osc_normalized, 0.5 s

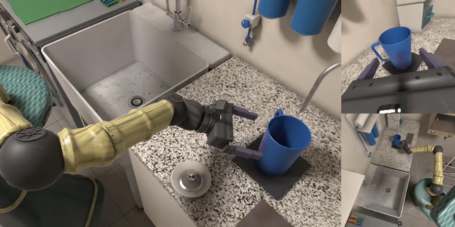R 783 -12 445, 94 -1 -34, -1 -100 0, 110. Camera 612 -412 1005, -7 63 -78, 100 9 -1

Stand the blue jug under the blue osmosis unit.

[-0.279, 0.026, 0.188, 0.000, 0.000, 0.005, -1.00]
